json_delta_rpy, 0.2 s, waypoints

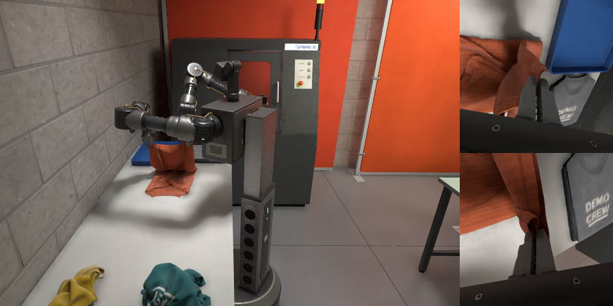R 394 -64 245, 20 -41 -89, 40 -79 46, 3. L 599 39 245, 21 -41 -89, 40 -79 46, 4. Base. Camera -676 1376 934, 44 -81 -39, -88 -48 1

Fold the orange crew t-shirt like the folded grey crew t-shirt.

{"right": {"position": {"x": -12.2, "y": 20.3, "z": -18.0}, "rotation": {"roll": 1.9, "pitch": 0.6, "yaw": 0.0}, "grip": 0.00}, "left": {"position": {"x": -11.4, "y": 20.2, "z": -18.6}, "rotation": {"roll": 1.7, "pitch": 1.1, "yaw": 0.1}, "grip": 0.00}}
